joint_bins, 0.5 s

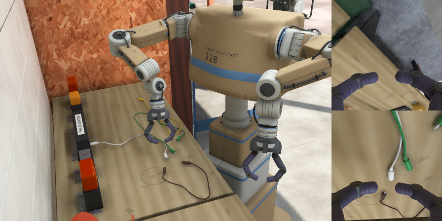R joints 87 27 -110 114 -53 -22 30, 366 -117 855, 21 27 -94, -77 63 1, 25, tips 0 -21 130, 0 20 130. L joints 113 44 -128 123 -65 -17 99, 387 342 917, 28 13 -95, -43 91 0, 24, tips 0 21 130, 0 -20 131. Torso joints 524. Base. Camera 1160 724 1631, -62 -63 -48, -69 73 -6

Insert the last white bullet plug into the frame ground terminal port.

122 123 126 122 136 125 109 50 128 128 128 128 128 128 128 128 128 128 128 128 128 49 128 128 128 128 128 128 128 128 128 128
